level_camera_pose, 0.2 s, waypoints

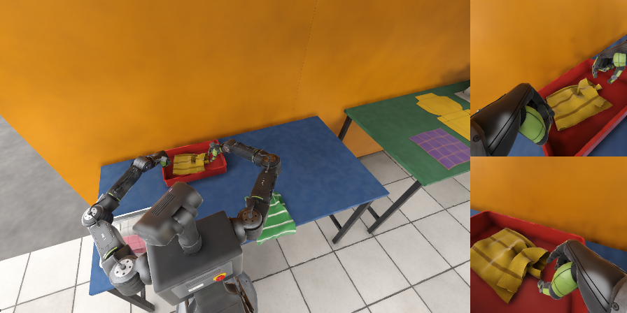R -173 1056 945, -46 87 -15, -31 1 95, 25, tips 15 19 124, 15 74 125, 6 44 74, -10 40 66, -21 39 60. L -393 978 831, 30 94 19, 6 18 -98, 0, tips 21 -44 80, 17 -48 124, 6 -43 75, -10 -41 66, -22 -39 60. Base. Camera 1909, -1 74 67, 100 2 0
R457764486454587485469501595025t500500500i500500500m500500500r500500500l500500500 L402745458530594519506518402000t500500500i500500500m500500500r500500500l500500500 B500500500

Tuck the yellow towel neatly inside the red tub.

R456763485458589484469502595020t500504500i500496500r500501499 Lm500500501
